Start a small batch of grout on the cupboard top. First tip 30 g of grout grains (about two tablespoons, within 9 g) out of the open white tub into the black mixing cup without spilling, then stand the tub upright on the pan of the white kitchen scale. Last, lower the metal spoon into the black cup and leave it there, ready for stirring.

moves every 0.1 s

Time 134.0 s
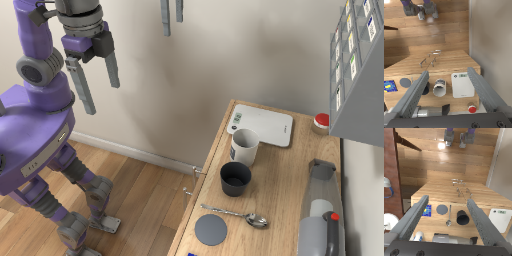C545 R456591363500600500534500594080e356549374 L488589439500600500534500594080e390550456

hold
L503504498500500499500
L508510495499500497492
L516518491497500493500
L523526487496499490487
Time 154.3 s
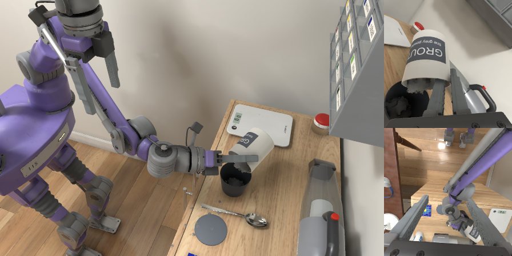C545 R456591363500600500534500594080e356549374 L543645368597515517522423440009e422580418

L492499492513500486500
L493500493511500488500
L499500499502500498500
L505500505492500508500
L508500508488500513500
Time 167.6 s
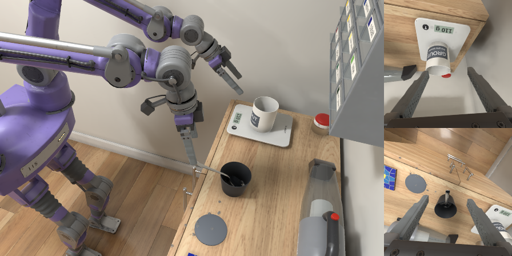C545 R502639371517599500503500600080e389562374 L542642444566575494507501600080e406556456

R493495500
hold
hold
hold
hold
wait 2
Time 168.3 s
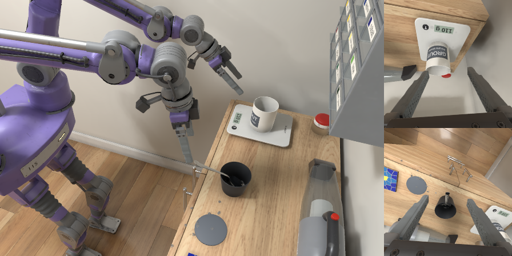C545 R500638371516599500503500600080e387561374 L543642444566575494507501600080e406556456

hold
hold
hold
hold
hold
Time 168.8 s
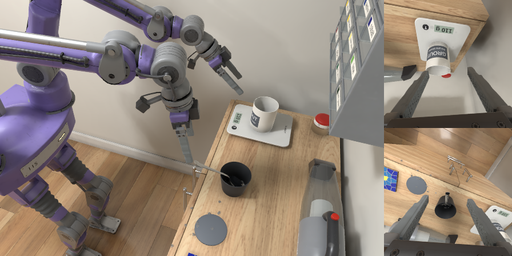C545 R500638371516599500503500600080e387561374 L543642444566575494507501600080e406556456

hold
hold
hold
hold
hold
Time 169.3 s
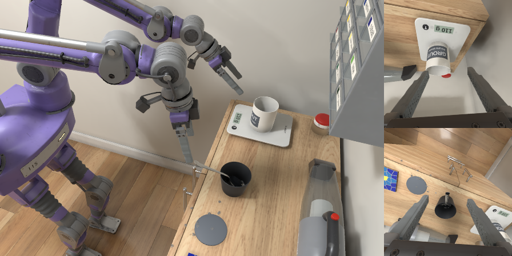C545 R500638371516599500503500600080e387561374 L543642444566575494507501600080e406556456

done
